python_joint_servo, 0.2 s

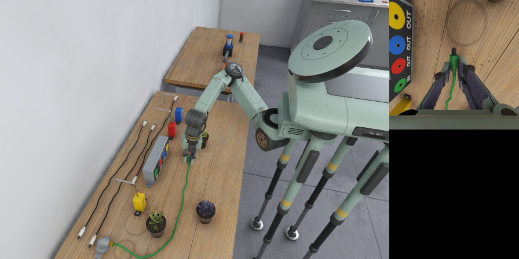R joints 54 109 -79 133 -74 82 153, 576 100 60, 11 3 -99, -95 -28 -11, 15. Torso joints 618. Base. Camera 395 866 975, 15 -72 -68, -97 -22 2
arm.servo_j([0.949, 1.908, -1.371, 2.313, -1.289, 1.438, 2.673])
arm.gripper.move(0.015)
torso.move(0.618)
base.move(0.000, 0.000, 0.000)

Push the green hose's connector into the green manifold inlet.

arm.servo_j([0.967, 1.903, -1.333, 2.359, -1.356, 1.409, 2.588])
arm.gripper.move(0.000)
